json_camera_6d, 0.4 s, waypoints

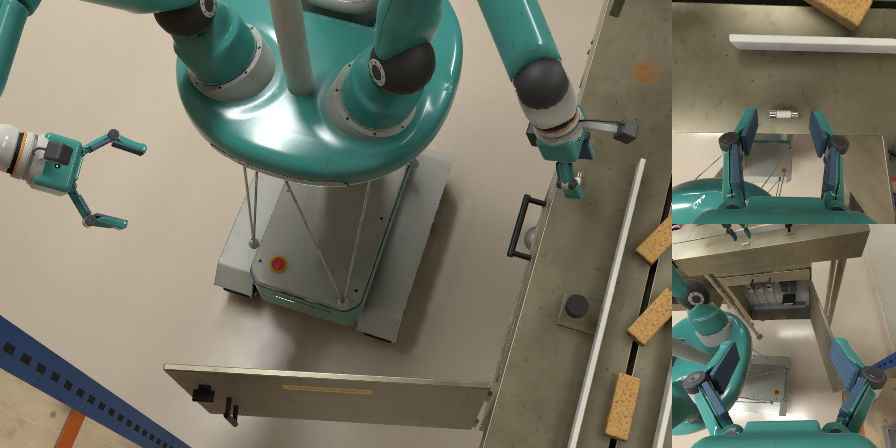R -276 -49 1224, 88 27 40, -20 96 -21, 96. L 369 -79 1351, 43 46 78, -34 88 -33, 58. Camera 2320, -6 -38 -92
{"right": {"position": [-0.276, -0.049, 1.224], "rotation": [0.438, -0.106, -0.893, -0.195, 0.958, -0.209], "gripper": 0.096}, "left": {"position": [0.369, -0.079, 1.351], "rotation": [0.837, 0.123, -0.533, -0.342, 0.878, -0.334], "gripper": 0.058}}

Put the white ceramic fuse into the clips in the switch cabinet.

{"right": {"position": [-0.276, -0.049, 1.224], "rotation": [0.438, -0.106, -0.893, -0.195, 0.958, -0.209], "gripper": 0.096}, "left": {"position": [0.378, -0.072, 1.362], "rotation": [0.837, 0.123, -0.533, -0.342, 0.878, -0.334], "gripper": 0.053}}
